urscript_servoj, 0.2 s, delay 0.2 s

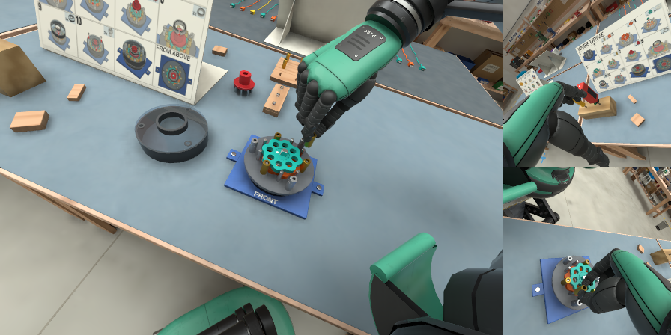R joints 120 89 -73 127 133 -89 -50, 372 -243 902, 0 -5 -100, -9 99 -5, 0, tips 15 37 124, 16 59 126, 7 45 64, -10 42 56, -22 42 51. L joints 136 64 -62 101 95 -92 21, 530 256 1114, 17 -6 -98, -92 34 -18, 96, tips 15 12 123, 21 -106 124, 4 -106 125, -13 -107 122, -28 -104 102. Torso joints 80. Base. Head -26 35. Camera 235 -39 1084, 47 -36 -80, -41 -90 16
servoj([2.0968, 1.5587, -1.2771, 2.2158, 2.3257, -1.5474, -0.8729]) # right
rq_move(255) # right
set_thumb([0.015, 0.037, 0.124]) # right
set_index([0.016, 0.059, 0.126]) # right
set_middle([0.007, 0.045, 0.064]) # right
set_ring([-0.010, 0.042, 0.056]) # right
set_little([-0.022, 0.042, 0.051]) # right
servoj([2.3797, 1.1194, -1.0847, 1.7607, 1.6543, -1.6082, 0.3675]) # left
rq_move(0) # left
set_thumb([0.015, 0.012, 0.123]) # left
set_index([0.021, -0.106, 0.124]) # left
set_middle([0.004, -0.106, 0.125]) # left
set_ring([-0.013, -0.107, 0.122]) # left
set_little([-0.028, -0.104, 0.102]) # left
set_torso([0.080])
set_base([0.000, 0.000, 0.0000])
set_head([-0.4563, 0.6108])

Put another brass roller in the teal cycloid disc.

servoj([2.0810, 1.5728, -1.2875, 2.2037, 2.3511, -1.5315, -0.9011]) # right
set_thumb([0.015, 0.046, 0.122]) # right
set_index([0.017, 0.050, 0.123]) # right
set_ring([-0.011, 0.042, 0.056]) # right
